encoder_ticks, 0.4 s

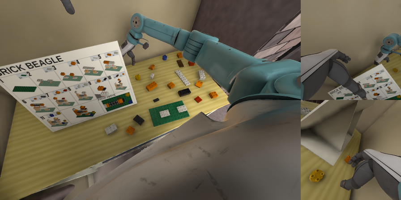R joints 82 28 -65 57 96 -68 -55, 648 -160 785, -1 1 -100, 28 96 0, 58, tips 15 10 124, 24 83 125, 6 83 125. L joints 133 5 -79 80 80 -98 73, 542 -31 1127, 0 0 -100, -100 0 0, 96, tips 15 12 123, 21 -106 124, 4 -106 125. Torso joints 185. Base. Camera 177 -34 1217, 40 -25 -88, -53 -85 0
2980,2361,1313,2692,3137,1274,1422,58,15,10,124,24,83,125,6,83,125,3556,2108,1144,2953,2956,934,2876,96,15,12,123,21,-106,124,4,-106,125,185,0,0,2048

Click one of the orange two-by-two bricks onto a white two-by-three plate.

3016,2206,1283,2557,3113,1312,1439,58,15,10,124,24,84,125,6,83,125,3557,2107,1144,2952,2956,933,2876,96,15,12,123,21,-106,124,4,-106,125,185,0,0,2048
